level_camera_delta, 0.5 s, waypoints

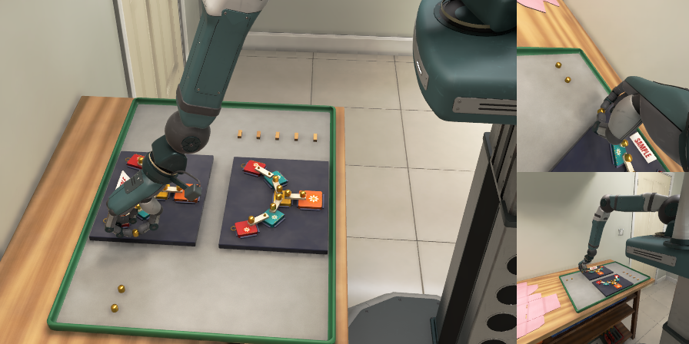R -232 900 861, -1 100 0, -97 -1 -23, 1, tips 17 34 106, 18 58 108, 6 43 69. Base. Camera 945, -1 66 75, 100 1 0

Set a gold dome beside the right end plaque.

R596492586500514499499t500501500i500499499m500500499 B500500500
